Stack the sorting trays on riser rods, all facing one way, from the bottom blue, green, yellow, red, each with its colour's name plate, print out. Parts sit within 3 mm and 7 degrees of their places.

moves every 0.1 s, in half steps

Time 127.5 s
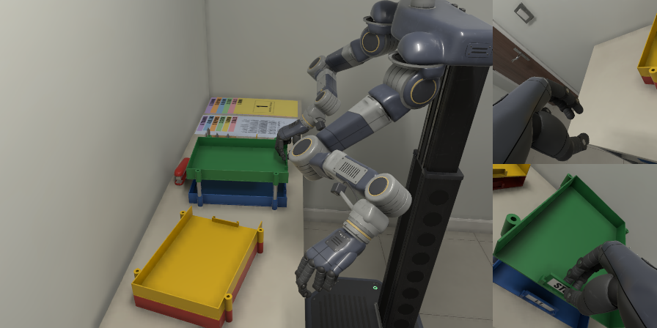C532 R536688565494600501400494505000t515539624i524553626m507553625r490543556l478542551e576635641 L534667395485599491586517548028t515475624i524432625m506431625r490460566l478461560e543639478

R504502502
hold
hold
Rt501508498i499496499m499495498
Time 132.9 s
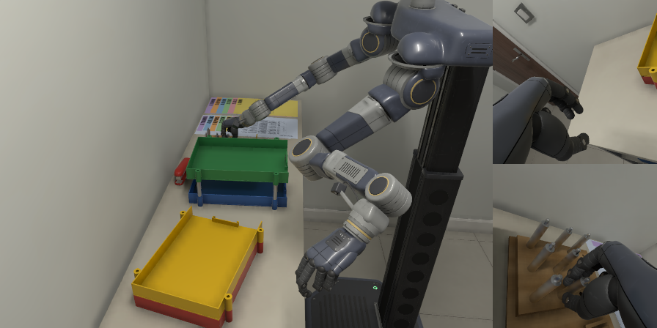C532 R482709634484598513424479562007t515533624i524554626m506556625r490540566l478539559e577634642 L534667396485598491586517548028t515475624i524432625m506431625r490460566l478461560e543640478

Rt501510498i499499499m500496499r500500497l501500497
Rt501508498i499498499
R502496500i499497499m500496498r500500497l501501498
R502484500r500500497l500500498
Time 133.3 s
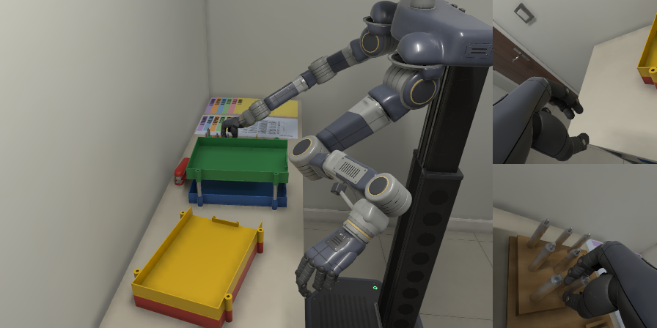C532 R482709634484598513424480562006t516534624i524555626m507556626r490540562l479540556e577634642 L534667396485598491586517548028t515475624i524432625m506431625r490460566l478461560e543640478

R502466500l500500498
R502440498500498500500t500507498r500500497l500500498
R501418494500496500500e501464526
R498406482500494500500e495456525
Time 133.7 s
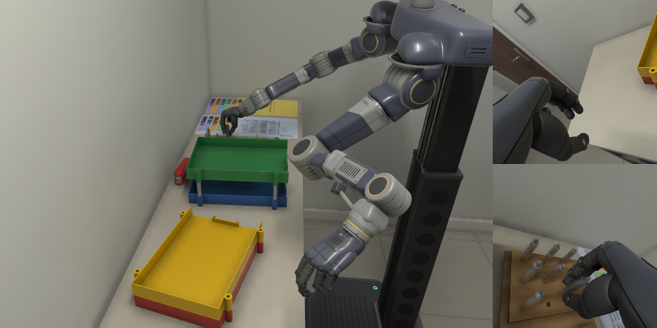C532 R481695633484598513423479560006t515534624i524555626m507556626r490540559l479540554e578630646 L534667396485598491586517548028t515475624i524432625m506431625r490460566l478461560e543640478

R494404466500492500500r500501499l500501499e486458518
R490414445500490498500e472464503
R484428425500490498500e459472488
R481440414498492498500t500508498i499496498r499501499l500501499e449478475
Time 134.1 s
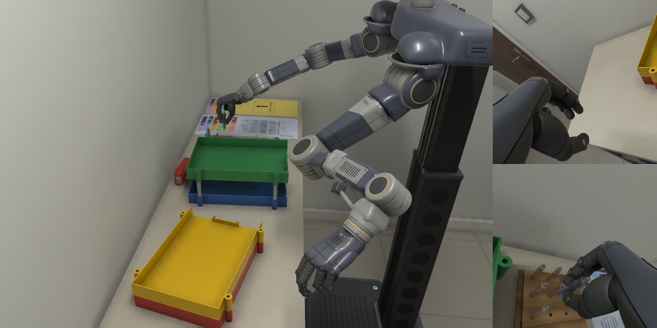C532 R478678620484598511419480555006t515534624i524555626m507556626r490541558l478541553e573622648 L534667396485598491586517548028t515475624i524432625m506431625r490460566l478461560e543639478

R482448407498492498500e446482468
R482464403500492500500r500501499e443486458
R479480400500492500500t501507498i500497499r500501499e440492448
R479490398500492500500e441496440
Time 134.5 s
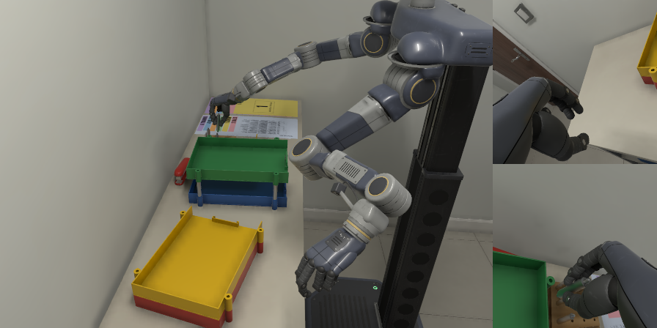C532 R474671598484598510415481550006t515534624i524555625m507556626r490542557l478542552e561619639 L534667396485599491586517548028t515475624i524432625m506431625r490460566l478461560e543639478

R479494396498492500500e445498434
R479496396498492500500i499497499e448496429
R481496397500492500500e452496425
R481494397500492500500e457494422
